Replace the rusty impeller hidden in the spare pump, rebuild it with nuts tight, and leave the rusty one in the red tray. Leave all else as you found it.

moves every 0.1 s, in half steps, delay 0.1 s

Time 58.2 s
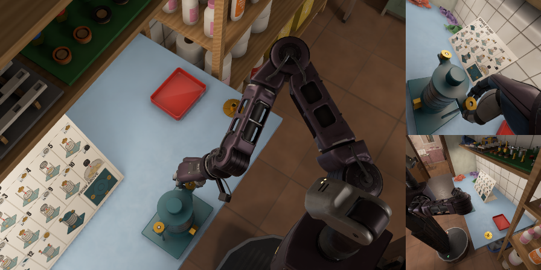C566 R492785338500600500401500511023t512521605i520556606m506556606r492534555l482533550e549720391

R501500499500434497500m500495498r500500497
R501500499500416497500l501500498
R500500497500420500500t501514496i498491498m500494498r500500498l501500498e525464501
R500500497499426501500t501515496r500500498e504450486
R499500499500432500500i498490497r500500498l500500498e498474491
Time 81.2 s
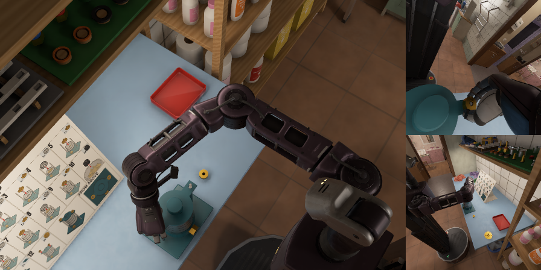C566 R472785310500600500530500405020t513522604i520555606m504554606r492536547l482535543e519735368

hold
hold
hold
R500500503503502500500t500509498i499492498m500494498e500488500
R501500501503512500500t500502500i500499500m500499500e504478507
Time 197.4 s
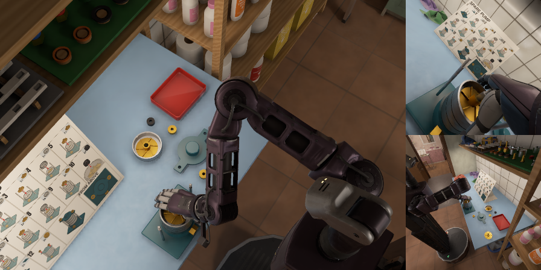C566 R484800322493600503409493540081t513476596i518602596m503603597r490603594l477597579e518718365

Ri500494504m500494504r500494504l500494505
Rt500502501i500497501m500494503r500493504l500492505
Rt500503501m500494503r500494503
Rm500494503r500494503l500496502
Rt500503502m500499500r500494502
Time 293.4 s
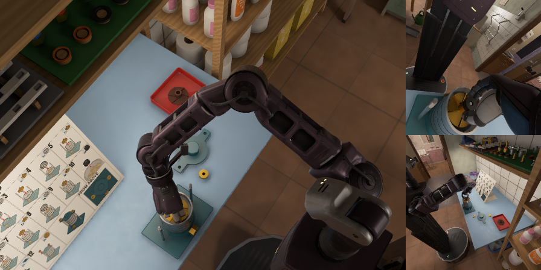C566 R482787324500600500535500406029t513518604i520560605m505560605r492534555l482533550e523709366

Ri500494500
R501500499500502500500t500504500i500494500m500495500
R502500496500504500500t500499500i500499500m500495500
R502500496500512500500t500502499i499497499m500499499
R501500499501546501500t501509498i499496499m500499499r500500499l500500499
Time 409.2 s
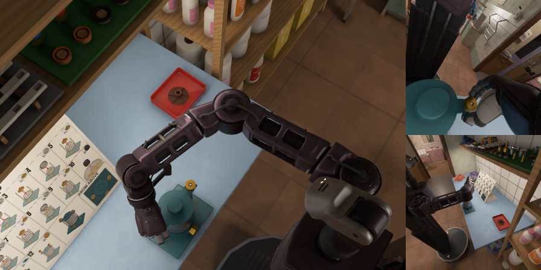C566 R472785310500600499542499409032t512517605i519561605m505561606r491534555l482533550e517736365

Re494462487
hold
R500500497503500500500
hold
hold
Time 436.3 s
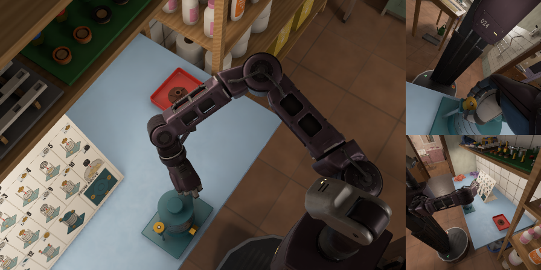C566 R492785338500600500554500416024t513520605i520556606m505555606r492534555l482533550e533722381

Rt502520494i499490497m500493496
Rt501515496i499492498m500494497r500500497
Rt501515496i498491497m500492497l500500498
Rr500500498e503518506
Rr500500498l500500498e507528510
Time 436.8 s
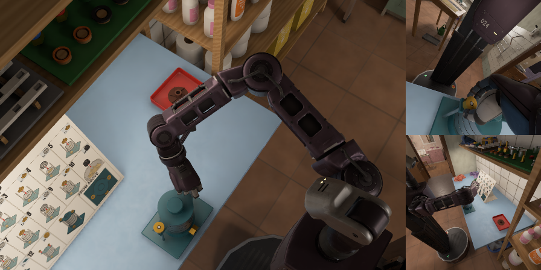C566 R492785338500600500554500416021t513522604i520555605m505555605r492534552l482533547e533722381

R501498499501522501500e522528521
R500500497503564500500m500493498r500500498l500501498
R500500497501596501500
R500500497499608501500t504516496i499491498m500492497r500500498l500501498e573480539
R500500497499610501500t505518494i499490497m499490496r500501498
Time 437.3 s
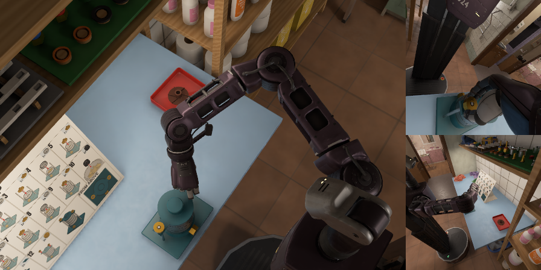C566 R492785338500600501510501400021t510522604i520555605m505556606r492534550l482534545e542726388

R499500499500612500500t506520494i498489497m499489496l500501498e557436513
R500500497499592501500t506521493m499489495
R500498497499560501500t507521493r500501499
R499500499500534500500
R499500499500526500500e491454478
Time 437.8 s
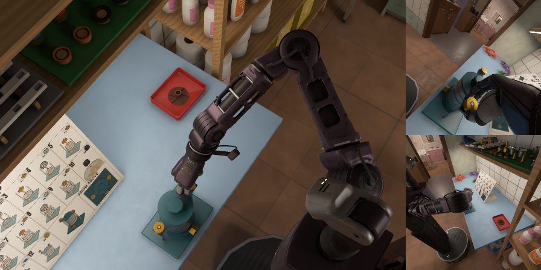C566 R492785338500600500439500421020t509522604i520554605m505555605r492535548l482535543e553713390

R499500499500524500500
R499500499500524500500t510522493r500501499
R499500501503526500500e478434452
R500500500503524500500e477438451
R502500496500522497500
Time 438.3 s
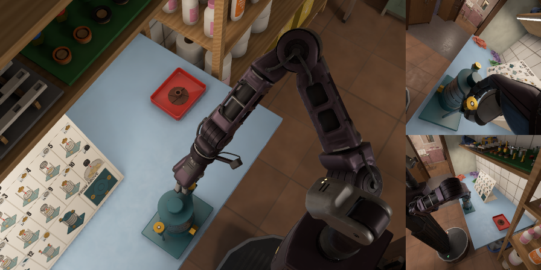C566 R492786338499600501424500435020t510522604i520554606m505555605r492536547l482535543e550699383

R501500499499524499500
R500500500499530501500t511522493e532574557
R500500500500532500500e527572548
R500500500500534500500
R500500500500534500500t512522492i498489496e510550523
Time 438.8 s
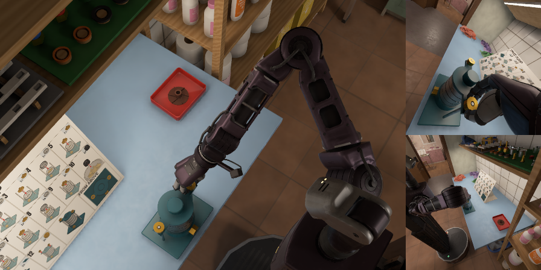C566 R492786337500600500411500454020t509522604i520554606m505556605r492536547l482535543e553706388

R500500497500492500500e497488494
Re495470486
Rt513521492i497488496
hold
hold
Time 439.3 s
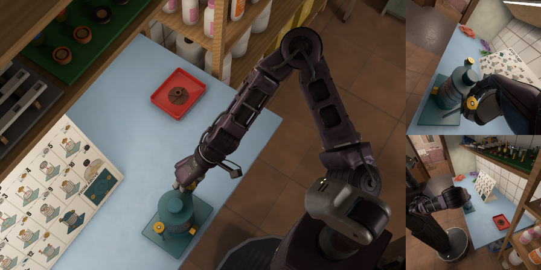C566 R492786338500600500412500453020t512522604i520554605m505556605r492536547l482535543e553707388

Rt506515496i498492498m500493498e503508506
Rt494502500i500499500m500498500
R501498501t492493502i501503500m500502500e507512507
R500494500t491492501i501505500m500504500e508512509
R500474503t491490500i501509500m500507499r500500501l500500501e517500507
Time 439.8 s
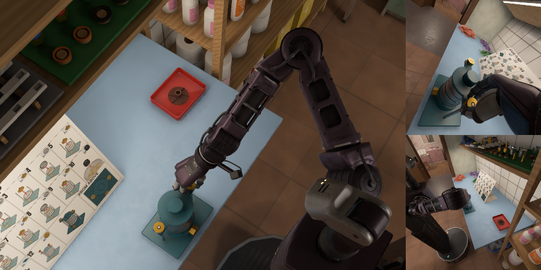C566 R492785337500600500411500454021t519523604i520555605m505557605r492536547l482535543e554708389

R503452506t494480499i500520499m500519499r500499503l500499503e528484504
R515440529500508500500t498485500i500516500m501515500r500497504l501497504e558472507
R530438557500516500500t500490500i499510500r500498505l500499503e587488519
R540450580500520500500r500499503l501498503e603514525
R542464586500522500500t501500500r500500502
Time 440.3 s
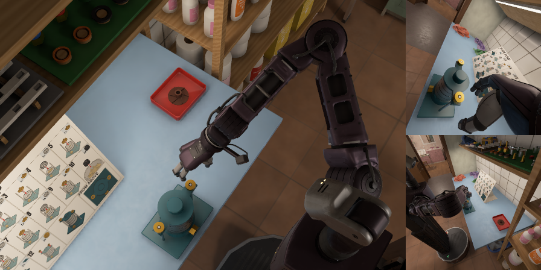C566 R496773346500600500408500460057t512504604i520574605m505574605r492533552l482533546e566706392

R534474574501518499500r500500502l501499502
R526482552501514499500
R513490526r500500502l500500501
Rl500500501
hold
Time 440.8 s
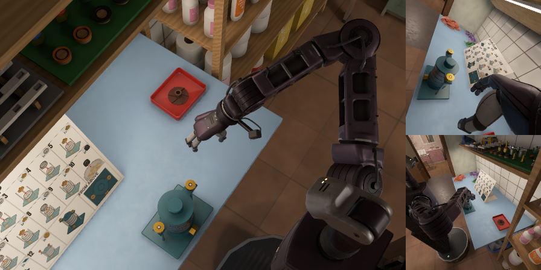C566 R503768360500600500404500471057t513504604i520574605m506574605r492533554l482532549e584710395

Rr500500501
Rl500501501
hold
hold
hold
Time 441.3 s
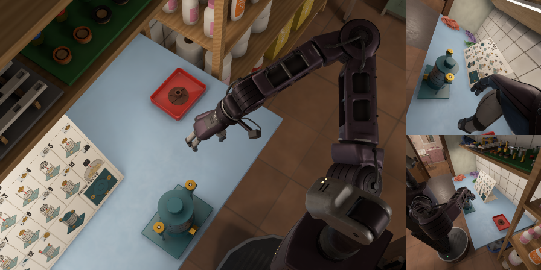C566 R503768360500600500404500471057t513504604i520574605m506574605r492533555l482533550e584710395

hold
hold
hold
hold
hold
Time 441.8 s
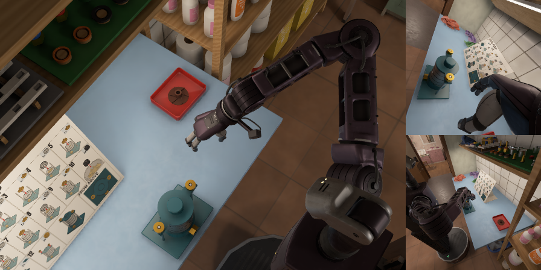C566 R503768360500600500404500471057t513504604i520574605m506574605r492533555l482533550e584710395

done
